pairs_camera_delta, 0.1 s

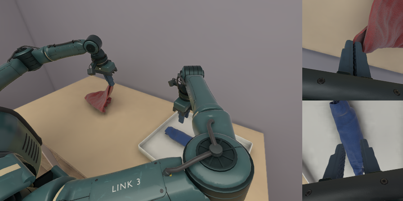R 136 71 589, 4 72 69, 66 -54 53, 26. L -207 -90 728, 15 68 72, -88 -24 41, 2. Base. Camera 548, 1 -82 -58

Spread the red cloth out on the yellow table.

R: position x=+0 y=+0 z=+0 | L: position x=+25 y=-17 z=-51 rotation rx=-2.9 ry=-7.1 rz=-14.2 grip=-2 | base forward=+0 left=+0 turn_left=+0.0
